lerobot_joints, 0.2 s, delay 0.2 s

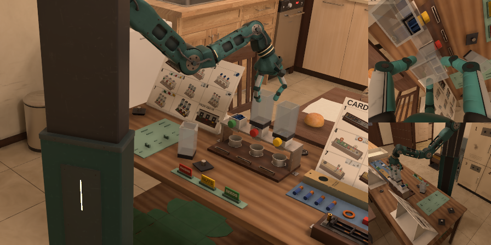R joints 47 40 73 -24 -81 -144, 430 -435 253, 0 0 -100, -7 100 0, 60, tips 0 -40 152, 31 18 151, -35 20 152. Torso joints 779. Base. Camera -1170 -494 883, 88 19 -43, 24 -97 6
{"j1.pos": 46.6, "j2.pos": 39.9, "j3.pos": 73.1, "j4.pos": -24.3, "j5.pos": -80.8, "j6.pos": -143.5, "grip.pos": 41, "thumb_x.pos": 0.0, "thumb_y.pos": -39.9, "thumb_z.pos": 151.8, "index_x.pos": 30.8, "index_y.pos": 17.8, "index_z.pos": 151.3, "middle_x.pos": -34.7, "middle_y.pos": 20.0, "middle_z.pos": 151.9, "t1.pos": 778.8, "forward.pos": 0.0, "left.pos": 0.0, "turn_left.pos": 0.0}

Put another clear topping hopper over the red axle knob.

{"j1.pos": 46.7, "j2.pos": 39.2, "j3.pos": 72.4, "j4.pos": -24.7, "j5.pos": -79.0, "j6.pos": -142.9, "grip.pos": 31, "thumb_x.pos": 0.0, "thumb_y.pos": -28.3, "thumb_z.pos": 148.8, "index_x.pos": 21.8, "index_y.pos": 12.8, "index_z.pos": 149.2, "middle_x.pos": -20.7, "middle_y.pos": 8.0, "middle_z.pos": 146.9, "t1.pos": 778.9, "forward.pos": 0.0, "left.pos": 0.0, "turn_left.pos": 0.0}
